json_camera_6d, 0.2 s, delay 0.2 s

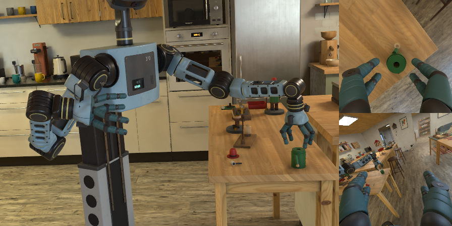R -132 0 1114, 97 8 21, 13 52 -84, 112, tips 19 -66 131, 19 66 131, -19 66 131, -19 -66 131. L 506 112 1572, 16 93 31, 66 13 -74, 65, tips 19 41 131, 19 -41 131, -19 -40 131, -19 40 131. Base. Camera 599, -7 -97 -22
{"right": {"position": [-0.132, 0.000, 1.114], "rotation": [0.179, -0.847, -0.501, 0.135, 0.525, -0.840], "gripper": 0.112, "thumb": [0.019, -0.066, 0.131], "index": [0.019, 0.066, 0.131], "middle": [-0.019, 0.066, 0.131], "ring": [-0.019, -0.066, 0.131]}, "left": {"position": [0.506, 0.112, 1.572], "rotation": [0.732, -0.329, 0.597, 0.662, 0.133, -0.738], "gripper": 0.065, "thumb": [0.019, 0.041, 0.131], "index": [0.019, -0.041, 0.131], "middle": [-0.019, -0.040, 0.131], "ring": [-0.019, 0.040, 0.131]}, "base": [0.000, 0.000, 0.000]}

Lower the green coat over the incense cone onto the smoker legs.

{"right": {"position": [-0.132, 0.000, 1.114], "rotation": [0.178, -0.848, -0.499, 0.136, 0.524, -0.841], "gripper": 0.112, "thumb": [0.019, -0.066, 0.131], "index": [0.019, 0.066, 0.131], "middle": [-0.019, 0.066, 0.131], "ring": [-0.019, -0.066, 0.131]}, "left": {"position": [0.509, 0.145, 1.579], "rotation": [0.732, -0.328, 0.598, 0.661, 0.126, -0.740], "gripper": 0.065, "thumb": [0.019, 0.041, 0.131], "index": [0.019, -0.041, 0.131], "middle": [-0.019, -0.040, 0.131], "ring": [-0.019, 0.040, 0.131]}, "base": [0.000, 0.000, 0.000]}
